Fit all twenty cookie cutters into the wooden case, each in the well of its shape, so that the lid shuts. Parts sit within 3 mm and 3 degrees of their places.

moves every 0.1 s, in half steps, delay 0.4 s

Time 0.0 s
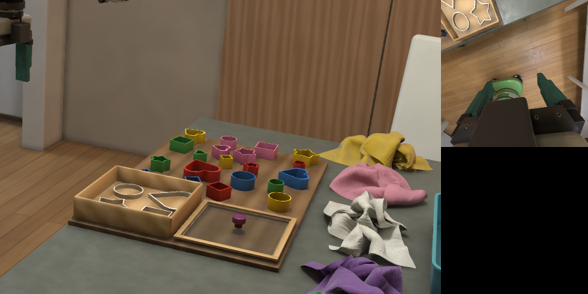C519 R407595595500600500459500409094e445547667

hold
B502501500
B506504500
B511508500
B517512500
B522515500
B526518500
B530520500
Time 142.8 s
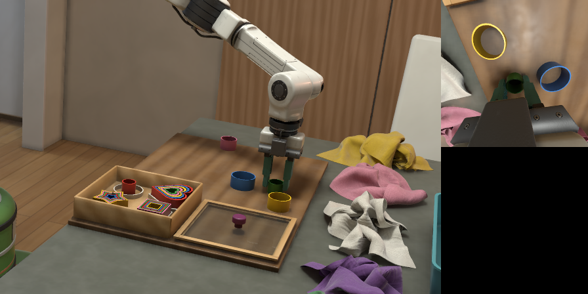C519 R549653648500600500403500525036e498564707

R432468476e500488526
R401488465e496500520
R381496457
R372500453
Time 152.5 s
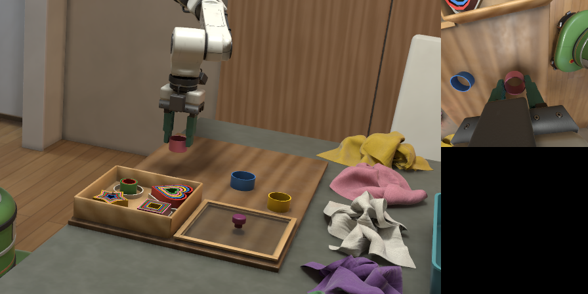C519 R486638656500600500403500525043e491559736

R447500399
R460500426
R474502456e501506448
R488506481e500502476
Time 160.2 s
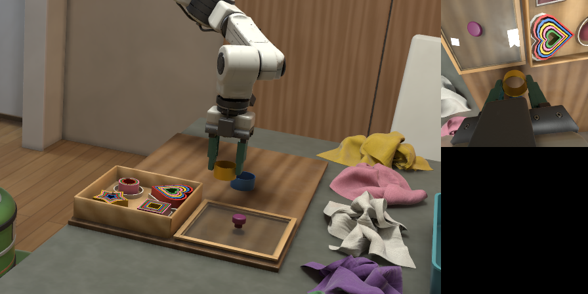C519 R511638623501600500403501525049e500562703

R390500490
R420500491
R450502496
R476506498
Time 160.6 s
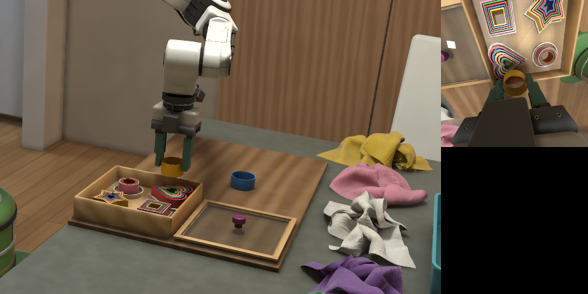C519 R483638620500600500403500526049e497567700

R492510499
R500510500
R500508500
hold
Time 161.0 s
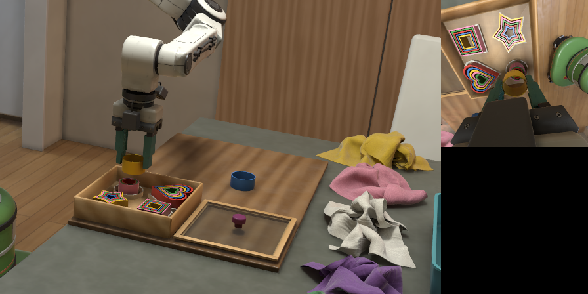C519 R467638619500600500403500526049e495571696

R500502500
hold
hold
hold
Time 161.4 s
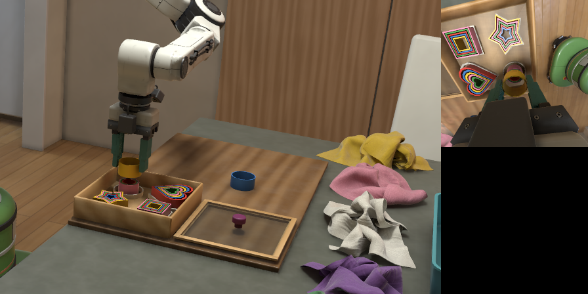C519 R467640619500600500403500526049e495571696

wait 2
R498508500
R498518500
R500524502
R502526502
R500532500
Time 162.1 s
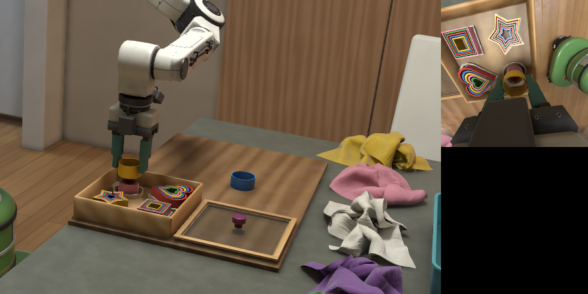C519 R467641619500600500403500526049e495572696

R500536498
R500530500e494506495
R500518500500500500506
R500508500
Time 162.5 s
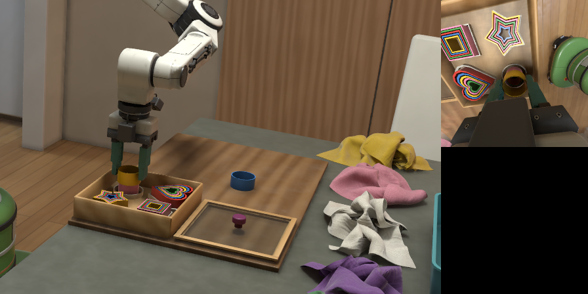C519 R467646619499600500404499526049e493574696

hold
hold
hold
hold
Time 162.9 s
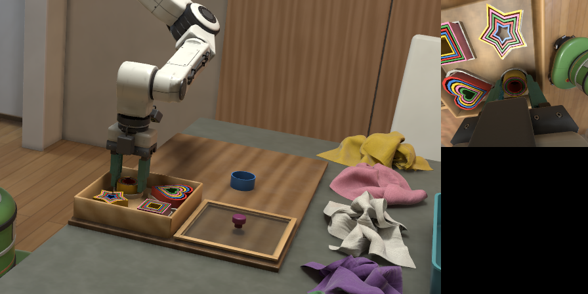C519 R467651619499600500403499526050e492575696

hold
R500482500
R500464500
R506452505
R515452509500500500509
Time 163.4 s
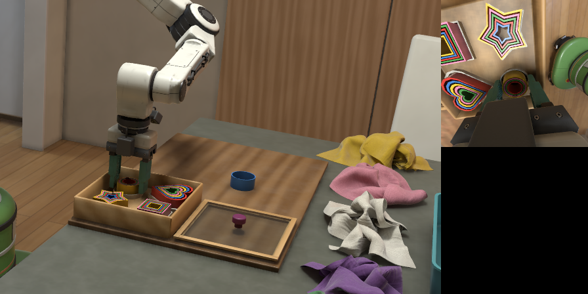C519 R467652619499600500403499526055e492575696

R542468524
R569488538
R594498552
R609500560e510466569
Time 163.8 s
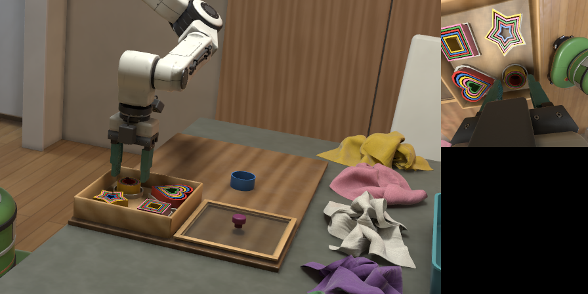C519 R469643620499600500403499526055e495572697

R615500564500498498500
R615498564
R615498564
R615500564
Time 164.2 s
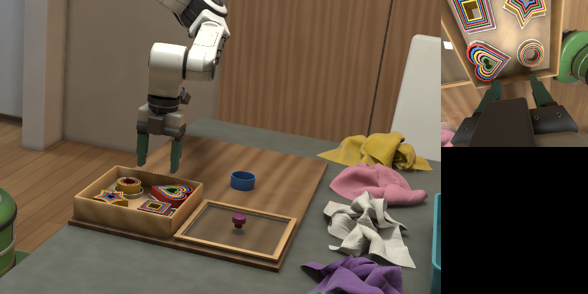C519 R488642630499600500403499526064e497566710

R609504562
R598510555e500486518
R573514538
R544516524500498498500
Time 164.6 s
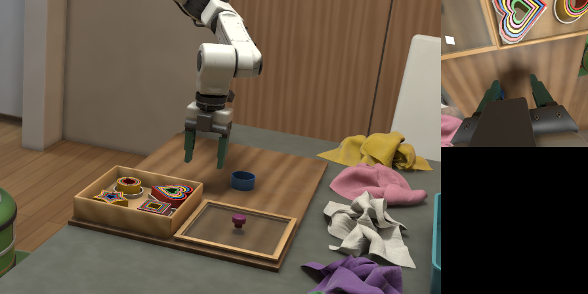C519 R513641644500600500403500525064e496561722

R519514510
R506510503
hold
R498502500
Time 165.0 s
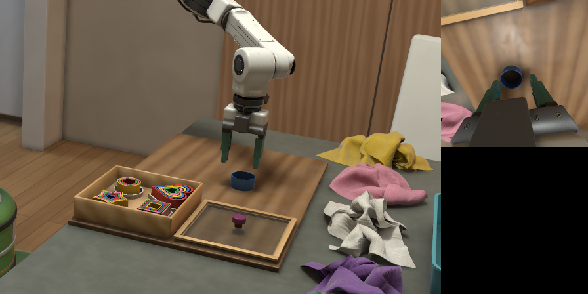C519 R529644653500600500403500525064e496559724

hold
hold
hold
R500510500
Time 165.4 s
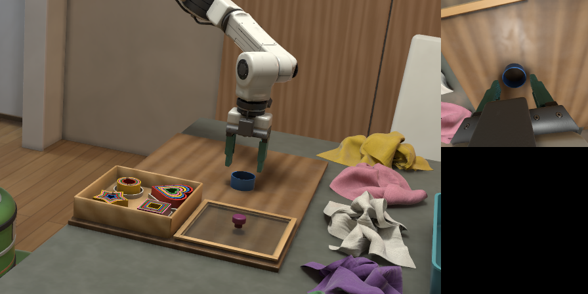C519 R530646653501600500403500525064e496560724

R500522500500500502500
R500532500
R500536500500500500495
R500526500
R500512500
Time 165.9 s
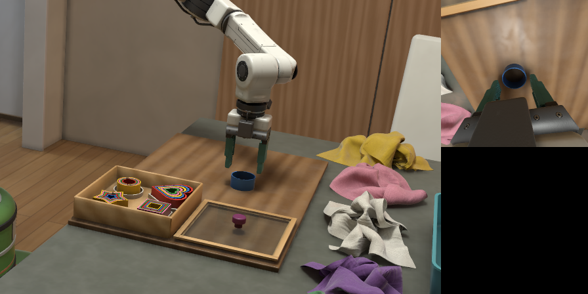C519 R530648653500600500403500525064e495562723

hold
hold
R500498500500500500495
hold
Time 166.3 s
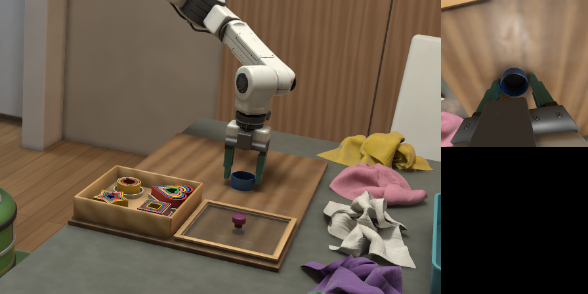C519 R530654653500600500403500525064e494565722

R500498500500500500495
hold
R500500500500500500495
hold
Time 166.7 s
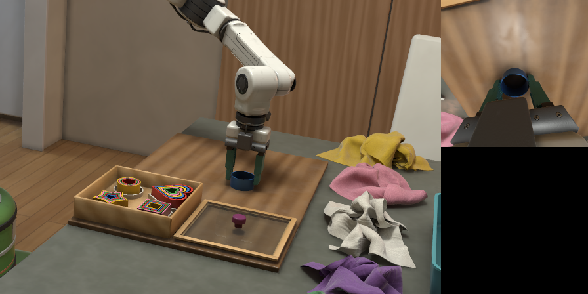C519 R530654653500600500403500525056e494565722

hold
R498482500500500500507
R498460500
R496438498e513464515
R489428493e515458513
R464442481
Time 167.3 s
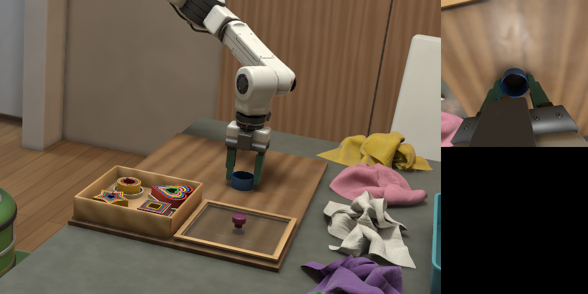C519 R530654653500600500403500525055e495564722

R435466464
R408488450500502500500
R391496440
R381500435e506518456
